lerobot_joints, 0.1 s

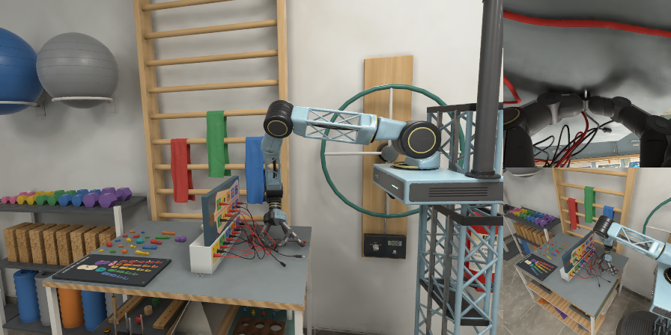R joints 2 76 -40 100 -102 -71 -81, 585 -199 808, -1 53 -85, -99 14 10, 5, tips 0 -17 157, 30 120 161, 0 12 159, -30 118 163. Torso joints 665. Camera 542 1211 1394, 10 -98 -15, -99 -10 -4
{"j1.pos": 2.4, "j2.pos": 75.8, "j3.pos": -39.8, "j4.pos": 100.0, "j5.pos": -101.6, "j6.pos": -71.2, "j7.pos": -80.5, "grip.pos": 3, "thumb_x.pos": 0.0, "thumb_y.pos": -16.8, "thumb_z.pos": 156.9, "index_x.pos": 30.3, "index_y.pos": 120.4, "index_z.pos": 160.6, "middle_x.pos": 0.0, "middle_y.pos": 11.6, "middle_z.pos": 159.3, "ring_x.pos": -30.3, "ring_y.pos": 118.1, "ring_z.pos": 162.8, "t1.pos": 665.0}

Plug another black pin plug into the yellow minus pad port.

{"j1.pos": 2.2, "j2.pos": 74.8, "j3.pos": -40.2, "j4.pos": 100.7, "j5.pos": -102.1, "j6.pos": -71.5, "j7.pos": -80.5, "grip.pos": 0, "thumb_x.pos": 0.0, "thumb_y.pos": -14.1, "thumb_z.pos": 156.5, "index_x.pos": 30.3, "index_y.pos": 112.2, "index_z.pos": 166.8, "middle_x.pos": 0.0, "middle_y.pos": 7.6, "middle_z.pos": 157.3, "ring_x.pos": -30.3, "ring_y.pos": 111.4, "ring_z.pos": 167.7, "t1.pos": 665.0}
